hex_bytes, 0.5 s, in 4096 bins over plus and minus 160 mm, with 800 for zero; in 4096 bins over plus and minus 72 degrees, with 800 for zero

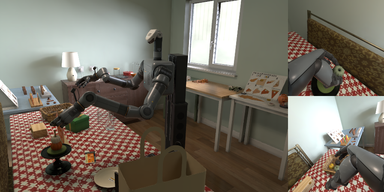R -532 407 1787, -56 58 -59, -72 0 69, 84, tips 17 -4 124, 28 96 125, 6 97 124, -17 97 121. L -468 452 1080, -75 62 24, 18 -16 97, 21, tips 17 -21 123, 26 -71 124, 6 -45 66, -13 -42 58. Base. Camera 715, 0 27 96, 100 -1 0

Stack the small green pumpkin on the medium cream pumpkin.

8008008008008008002148008008008008008008008008008008008008037207BB8158047EAF0880C81980080D7E780080080080E80080B808800800800
